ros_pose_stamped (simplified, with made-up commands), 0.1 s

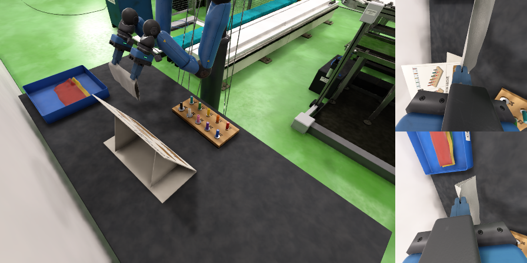R 490 -73 214, 57 6 -82, -82 -7 -57, 2. L 475 99 215, 57 5 -82, -82 -7 -57, 2. Base. Camera 775 924 786, -43 -50 -75, -78 62 3
right_pose: {position: {x: 0.4901, y: -0.0726, z: 0.2144}, orientation: {x: -0.704, y: 0.644, z: -0.202, w: 0.224}}
right_gripper: {position: 0.0023}
left_pose: {position: {x: 0.4748, y: 0.0992, z: 0.2153}, orientation: {x: -0.704, y: 0.644, z: -0.203, w: 0.220}}
left_gripper: {position: 0.0024}
base: {forward: 0.0000, left: 0.0000, turn_left: 0.000}

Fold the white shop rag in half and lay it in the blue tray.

right_pose: {position: {x: 0.4902, y: -0.0709, z: 0.2145}, orientation: {x: -0.704, y: 0.643, z: -0.203, w: 0.223}}
right_gripper: {position: 0.0000}
left_pose: {position: {x: 0.4747, y: 0.1008, z: 0.2153}, orientation: {x: -0.704, y: 0.644, z: -0.203, w: 0.220}}
left_gripper: {position: 0.0000}
base: {forward: 0.0043, left: -0.0415, turn_left: -0.004}
